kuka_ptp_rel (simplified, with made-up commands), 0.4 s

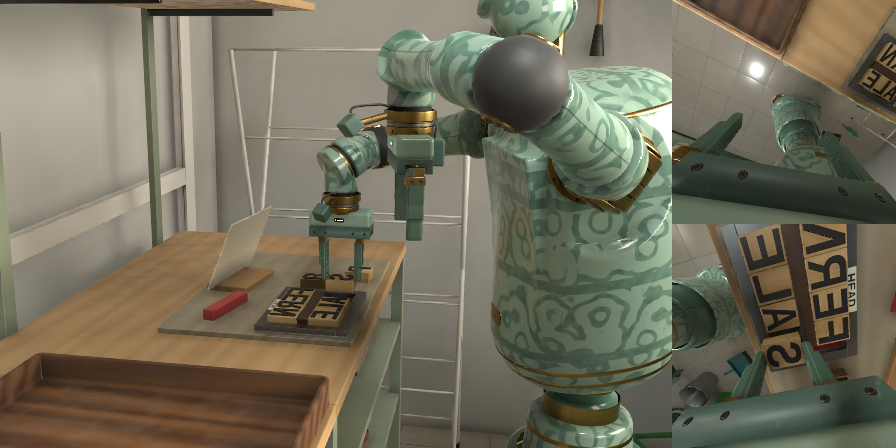R joints 83 46 -82 124 116 -115 40, 402 -172 74, 0 -1 -100, 97 -25 0, 50. L joints 133 51 -97 135 -97 108 -133, 333 185 254, 0 0 -100, 0 -100 0, 110. Torso joints 279. Camera 485 1246 494, -5 -97 -22, -100 5 0

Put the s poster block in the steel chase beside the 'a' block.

R: PTP_REL {A1 -1.98, A2 -0.19, A3 -0.05, A4 -0.78, A5 -2.45, A6 0.86, A7 -1.72}
R: GRIP(41.9)
